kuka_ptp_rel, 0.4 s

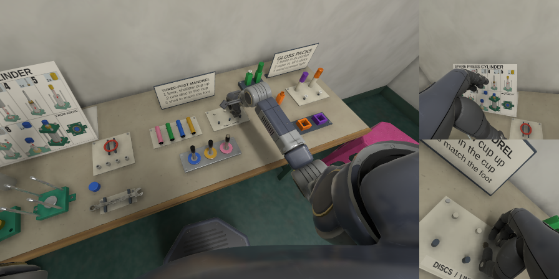R joints 45 34 -57 80 24 -62 6, 579 -244 9, 0 0 -100, 100 10 0, 6, tips 17 32 106, 18 62 108, 7 43 74, -10 40 66, -21 39 60. L joints 91 81 -32 133 80 -99 74, 366 323 407, 45 -25 -86, -76 -61 -22, 96, tips 15 12 123, 21 -106 124, 4 -106 125, -13 -107 122, -28 -104 102. Torso joints 590. Base. Head -14 59. Camera 99 -16 635, 50 -13 -86, -25 -97 0

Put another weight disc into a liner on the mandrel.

R: PTP_REL {A1 -0.17, A2 -0.34, A3 -0.02, A4 -1.12, A5 -0.12, A6 1.20, A7 -0.34}
R: GRIP(6.1)
L: PTP_REL {A1 -0.05, A2 0.03, A3 -0.06, A4 -0.02, A5 -0.05, A6 0.01, A7 0.03}
